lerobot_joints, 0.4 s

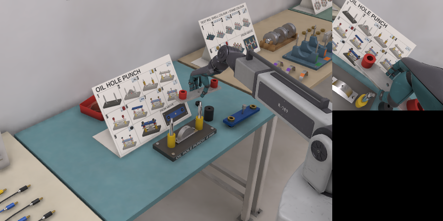R joints 27 88 111 22 -57 -29, 691 -242 1002, 2 10 -99, 100 -6 1, 39, tips 16 20 122, 20 75 123, 4 72 123, -12 70 119, -28 69 107. Torso joints 717. Base. Camera -89 909 1858, 52 -64 -57, -77 -64 0
{"j1.pos": 27.2, "j2.pos": 88.2, "j3.pos": 111.4, "j4.pos": 22.5, "j5.pos": -56.6, "j6.pos": -28.7, "grip.pos": 41, "thumb_x.pos": 16.0, "thumb_y.pos": 20.1, "thumb_z.pos": 121.8, "index_x.pos": 20.3, "index_y.pos": 75.0, "index_z.pos": 123.1, "middle_x.pos": 4.4, "middle_y.pos": 72.4, "middle_z.pos": 123.0, "ring_x.pos": -12.3, "ring_y.pos": 69.5, "ring_z.pos": 119.4, "little_x.pos": -28.0, "little_y.pos": 68.6, "little_z.pos": 107.5, "t1.pos": 717.5, "forward.pos": 0.0, "left.pos": 0.0, "turn_left.pos": 0.0}

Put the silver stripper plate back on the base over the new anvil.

{"j1.pos": 20.3, "j2.pos": 88.1, "j3.pos": 64.2, "j4.pos": 21.1, "j5.pos": -55.9, "j6.pos": -27.2, "grip.pos": 26, "thumb_x.pos": 16.0, "thumb_y.pos": 49.1, "thumb_z.pos": 111.8, "index_x.pos": 21.3, "index_y.pos": 57.0, "index_z.pos": 119.1, "middle_x.pos": 4.8, "middle_y.pos": 62.4, "middle_z.pos": 119.6, "ring_x.pos": -11.9, "ring_y.pos": 65.5, "ring_z.pos": 118.6, "little_x.pos": -28.0, "little_y.pos": 68.4, "little_z.pos": 107.5, "t1.pos": 717.6, "forward.pos": -0.1, "left.pos": -0.1, "turn_left.pos": 0.0}
